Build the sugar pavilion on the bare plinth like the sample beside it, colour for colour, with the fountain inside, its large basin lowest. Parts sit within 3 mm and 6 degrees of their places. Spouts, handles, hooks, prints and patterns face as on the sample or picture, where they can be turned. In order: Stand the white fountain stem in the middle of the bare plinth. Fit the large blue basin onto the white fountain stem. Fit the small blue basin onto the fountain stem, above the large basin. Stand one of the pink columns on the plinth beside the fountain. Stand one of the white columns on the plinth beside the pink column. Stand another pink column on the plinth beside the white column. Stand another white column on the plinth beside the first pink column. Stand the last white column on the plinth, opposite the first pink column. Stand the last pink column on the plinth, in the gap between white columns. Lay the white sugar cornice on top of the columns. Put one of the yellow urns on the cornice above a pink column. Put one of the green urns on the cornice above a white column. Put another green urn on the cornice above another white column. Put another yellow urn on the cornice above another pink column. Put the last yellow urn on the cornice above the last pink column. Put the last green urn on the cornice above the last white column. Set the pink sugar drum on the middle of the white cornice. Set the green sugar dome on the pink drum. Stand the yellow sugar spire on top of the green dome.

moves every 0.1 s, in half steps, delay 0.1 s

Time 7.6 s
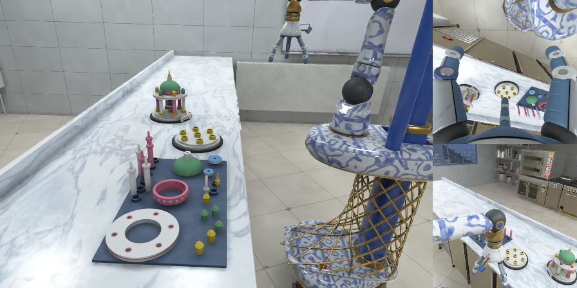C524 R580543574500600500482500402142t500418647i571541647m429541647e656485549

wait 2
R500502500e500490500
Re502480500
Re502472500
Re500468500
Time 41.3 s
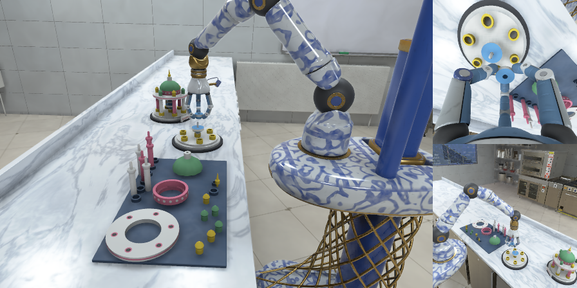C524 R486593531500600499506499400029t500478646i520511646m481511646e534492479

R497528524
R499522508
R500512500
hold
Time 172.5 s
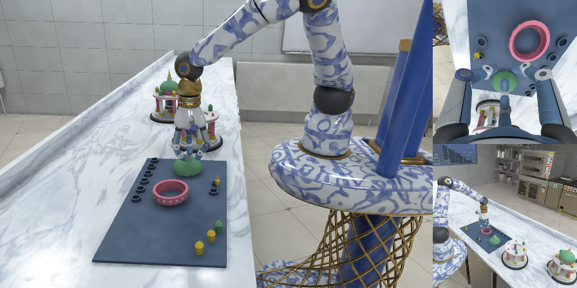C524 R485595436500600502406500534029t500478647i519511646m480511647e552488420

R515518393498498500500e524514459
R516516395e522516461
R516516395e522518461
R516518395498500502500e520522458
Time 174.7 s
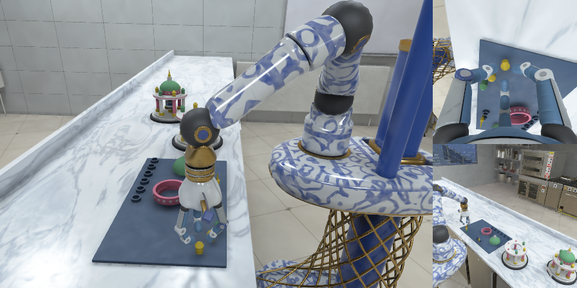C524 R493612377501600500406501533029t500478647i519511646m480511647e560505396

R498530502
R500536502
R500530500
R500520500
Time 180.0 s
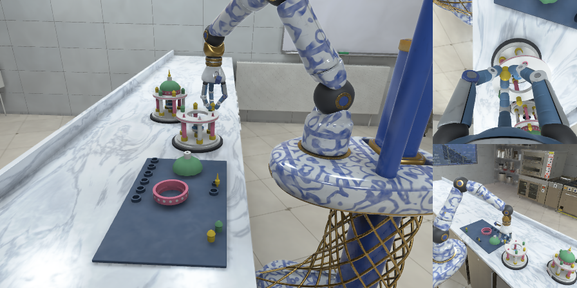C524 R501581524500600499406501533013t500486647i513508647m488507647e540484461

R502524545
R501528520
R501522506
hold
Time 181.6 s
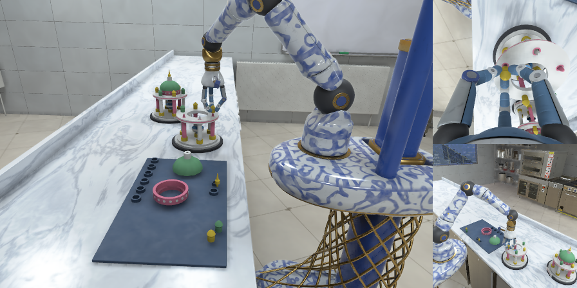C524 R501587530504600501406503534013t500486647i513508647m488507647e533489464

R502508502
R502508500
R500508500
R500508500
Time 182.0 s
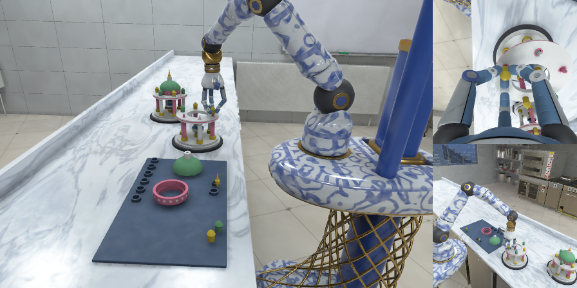C524 R501589530504600501406504533013t500486647i513508647m488507647e533490464

R500508500
R500508500
R500508500
R500506500
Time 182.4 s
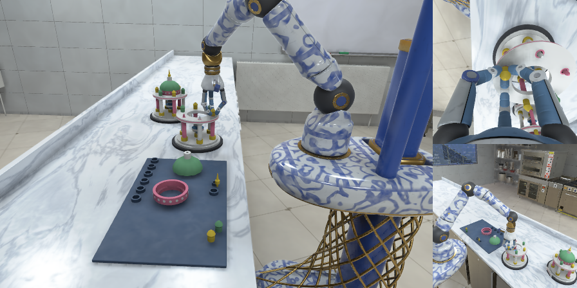C524 R501591530504600501406504534013t500486647i513508647m488507647e532491465

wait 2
Rt500503499i498498499m503498498
Rt500501500i499500500m501500500
Rt500499500i501501500m499501500
Rt500498500i502501500m499501500
Rt500497500i502501500m498501500
Rt500497500i503501500m498501500
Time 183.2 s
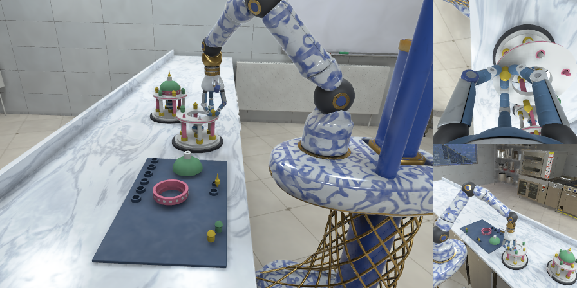C524 R501591530504600501406504533016t500484647i515509647m486507647e532491465

Rt500494500i505503500m494504500
hold
hold
hold
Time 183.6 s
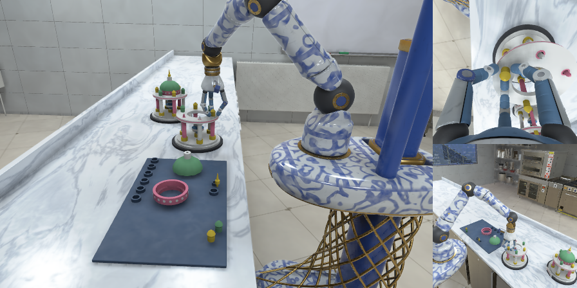C524 R501591530504600501406504533028t500478647i519511647m481511647e532491465

hold
hold
R500494500m500500499
R500482500
R499462492
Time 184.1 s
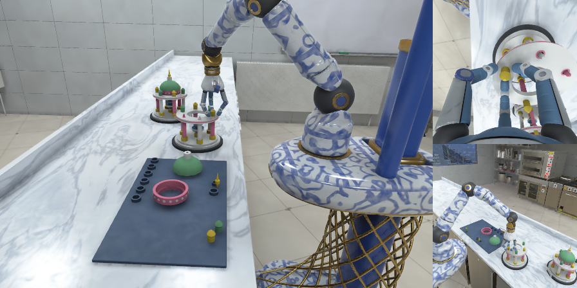C524 R501590530504600501406504533029t500477647i520512647m480511647e533490464

R499442476500498500500
R501446450
R501474419498496500500e539470451
R500500399498496500500e538476445
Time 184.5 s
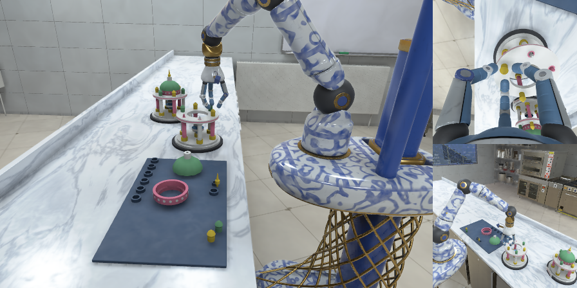C524 R501580522503600501405503532029t500477647i520512647m480511646e540484457

R499514393500496500500
R500520393500494500500
R500522393498494500500
R500522393498494500500
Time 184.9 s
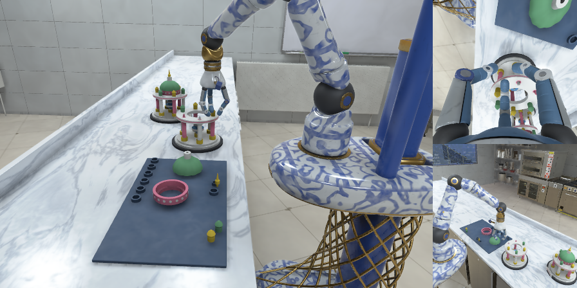C524 R501583500503600501404503529029t500477647i520512647m480511646e549479447

R499520393e531492462
R499520393498494500500e527496461
R499520393498494502500e525496465
R500520393498494502500
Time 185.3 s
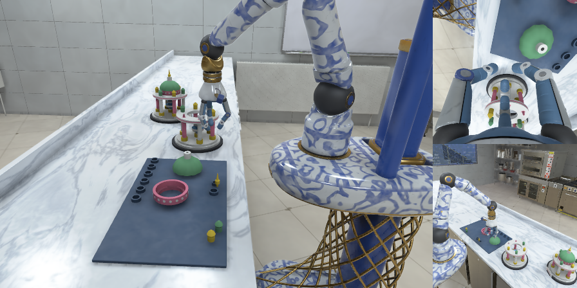C524 R500588477503600501403503525029t500477647i520512647m480511646e556478439

R500520393498496500500
R499520393498494500500
R499522393
R500520393498494502500
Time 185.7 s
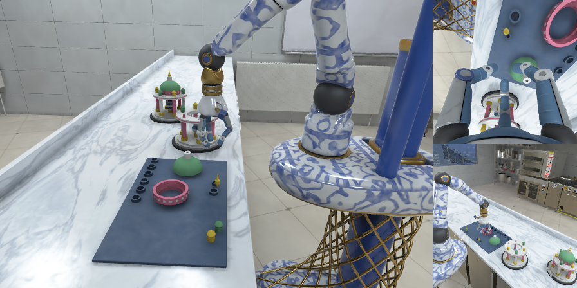C524 R500592454503600501402502521029t500477647i520512647m480511646e559479432

R500520393498494502500e512514455
R500520393498494502500
R499520393498494502500
R498520395
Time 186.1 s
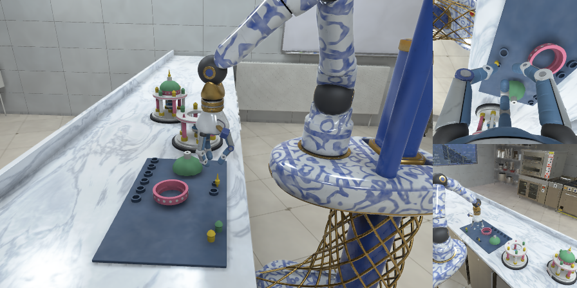C524 R500597431502600501401502517029t500477647i520512647m480511646e562482422

R498520395498496500500
R499520393498494502500
R500520393498494502500e509532449
R500520397498494502500
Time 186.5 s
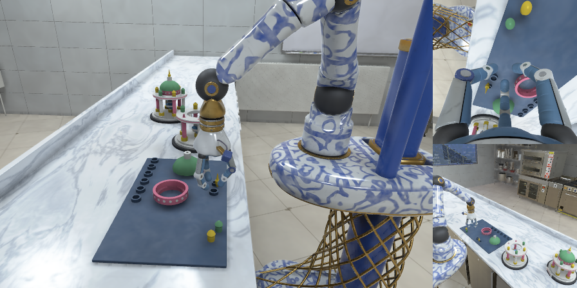C524 R499601408501600500401501513029t500477647i520512647m480511646e563488412

R499520401
R499526419498496500500
R499534445
R498536469498498502500
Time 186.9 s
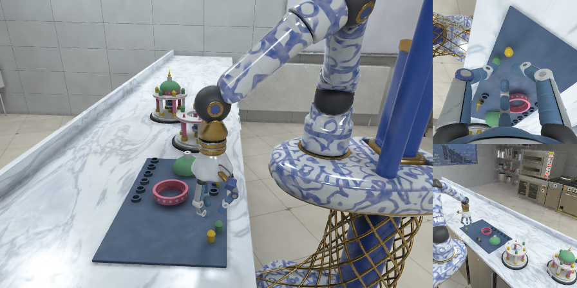C524 R500606389502600500401502510029t500477647i520512647m480511646e562496403

R498528488
R500516498
hold
hold
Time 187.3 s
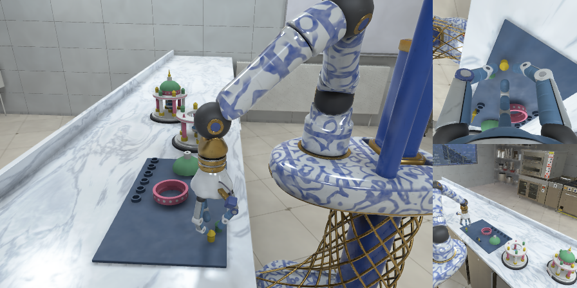C524 R499612387501600500401501510030t500477647i520512647m480511646e561498402

hold
hold
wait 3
R500510500
R500520502
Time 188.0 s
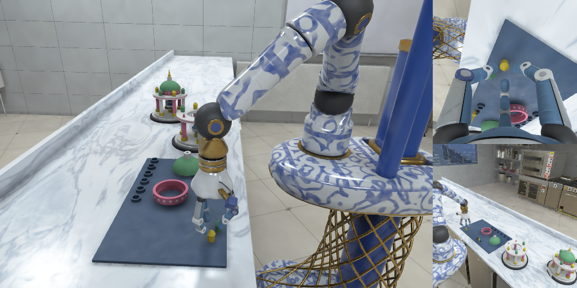C524 R499612387501600499401501510030t500477647i520512647m480511646e561498402

R500530502
R500534500502498500500
R500528500
R500520500
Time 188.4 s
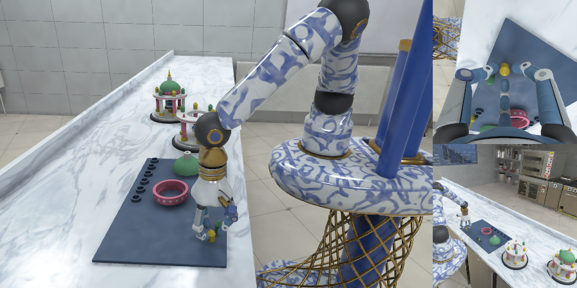C524 R499618387501600500400501509030t500477647i520512647m480511646e559501399

hold
hold
R502500500
hold
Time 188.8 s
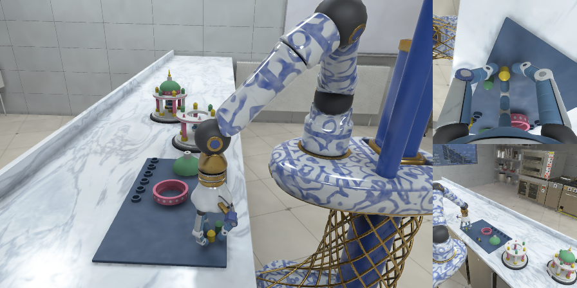C524 R499620387501600500400501509030t500477647i520512647m480511646e558502399

Rt500504499i497498499m502499500
Rt500506499i495497499m504498500
Rt500506500
Rt500504500i496498500m504498500
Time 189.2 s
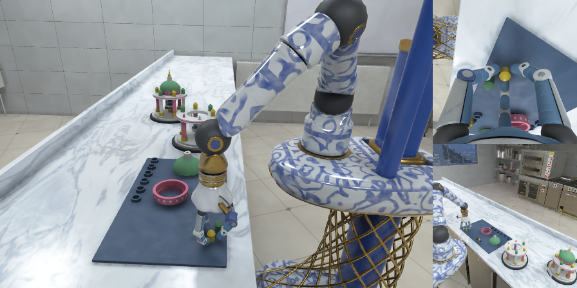C524 R500620387501600500400501509021t500483646i516509646m483510646e558502399

Rt500504500i496498500m504498500
Rt500505500i496498500m504498500
Rt500505500i496497500m504498500
Rt500501499i498498499m502498499
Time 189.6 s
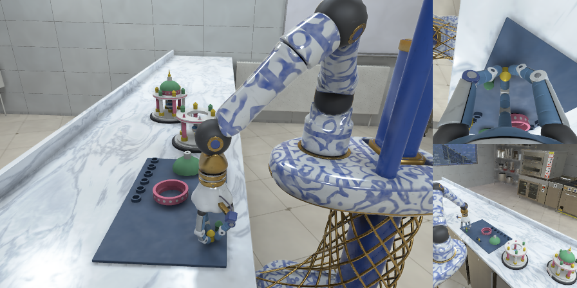C524 R500620387501600500400501509014t500487647i513508647m486509647e558502399

Rt500503497i494497496m506496496
hold
Ri495498497m505497497
Ri496498498m504498498
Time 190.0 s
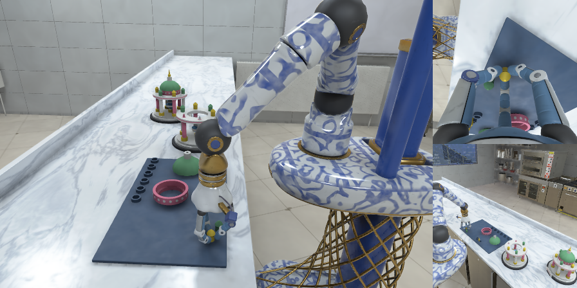C524 R500620387501600500400501509013t500486646i512507646m487508646e558502399

hold
hold
R500488502
R499472504e514488504
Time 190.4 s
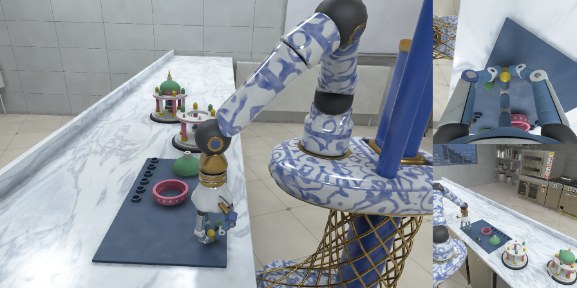C524 R500619387501600500400501509013t500486646i513507646m486508646e559501400

R498450516
R494436531500502500500
R488440561
R482454586500502500500
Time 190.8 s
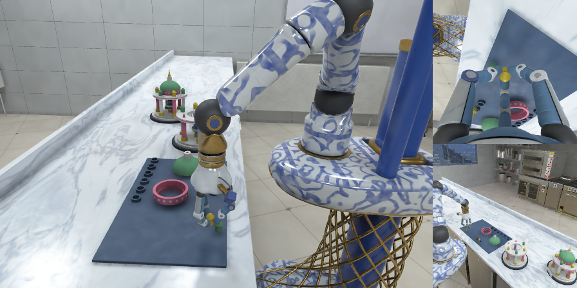C524 R498608394500600500401500510013t500486646i513507646m486508646e561494405

R480468598
R480476604500502500500e482476540
R480478604
R478478602502502498500
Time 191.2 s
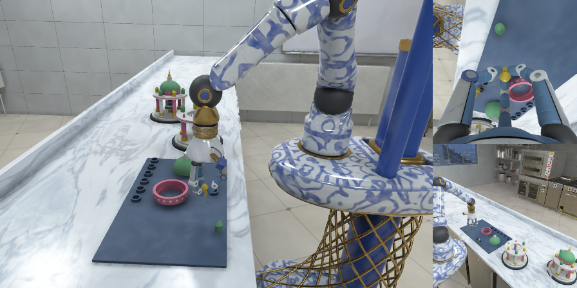C524 R494602415500600499401500511013t500486646i513507646m486508646e558488415

R478478604502504498500
R477480606
R480480604
R480478604502502500500e479494535
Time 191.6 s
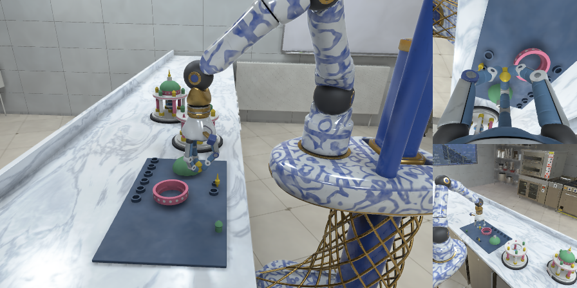C524 R490597438501600499401501513013t500486646i513507646m486508646e553485425

R480478604e477498533
R480478604502504500500e475500535
R478478602e473502537
R478478604500502500500e469504538
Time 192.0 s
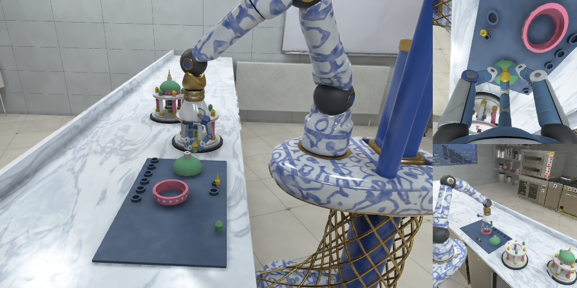C524 R485593460501600500401501515013t500486646i513507646m486508646e547485433

R480478602500502500500
R480478604
R480478604502502500500
R478478604
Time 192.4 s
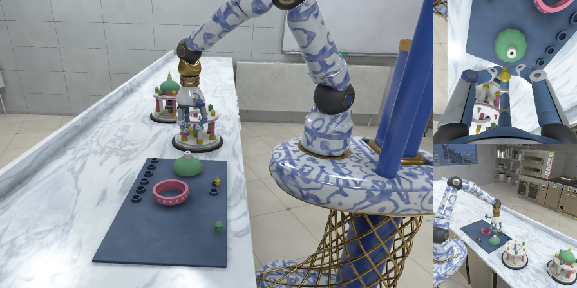C524 R481588482501600499401501516013t500486646i513507646m486508646e540486442

R478478602500504500500e462520541
R480480604e460524545
R480480604502502500500e463524549
R480478602502502502500e466526554
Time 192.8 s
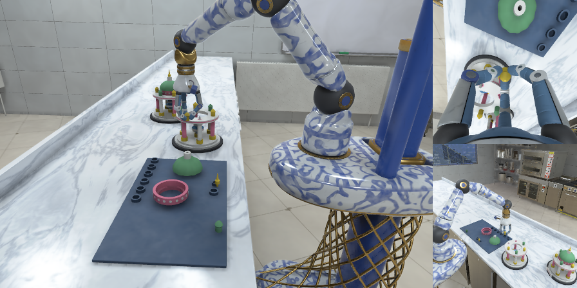C524 R477584504501600499402501518013t500486646i513507646m486508646e532491452

R480480598
R482486588502502500500
R487506567
R490526543
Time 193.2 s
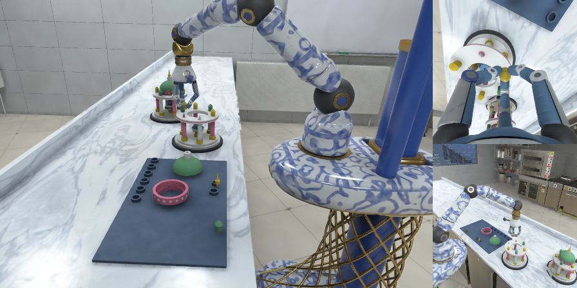C524 R473581522501600500402501519013t500486646i513507646m486508646e525497463

R495528520
R499520506
R500510500t500503499i495499498m504496498
hold
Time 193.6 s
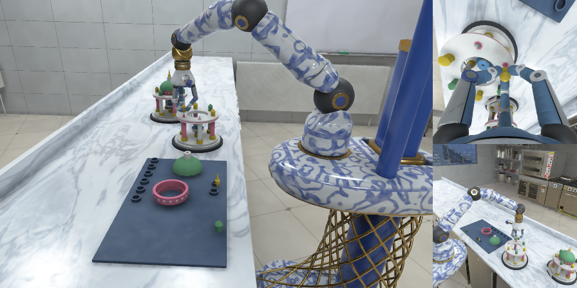C524 R472586525501600500402501519013t500486646i512507646m486508646e523500465

hold
hold
hold
Ri496498499m505498498
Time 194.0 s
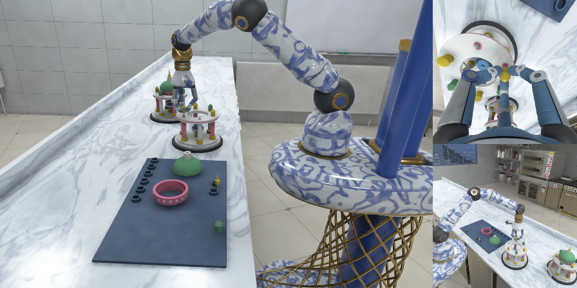C524 R472586525501600500402501519013t500486646i512508646m486507646e523500465

hold
R502500500
hold
R500500500
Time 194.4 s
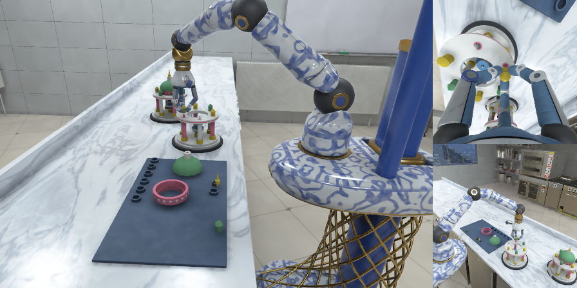C524 R472586525501600500402501519013t500486646i512508646m486508646e523500465

hold
R500502498498500500500
R500506498498500498500
R500508500
R500508500
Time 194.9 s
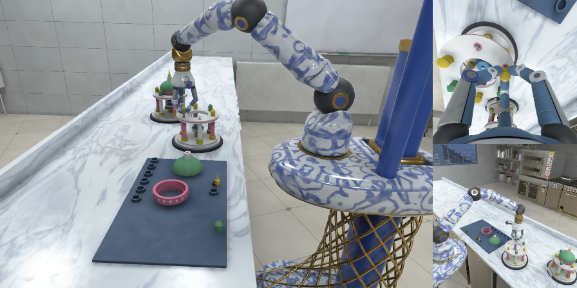C524 R472587525502600499402502519013t500486646i512508646m486508646e523500466

R500508500
R500508500
R500508500i496497498m505498498
R500508500
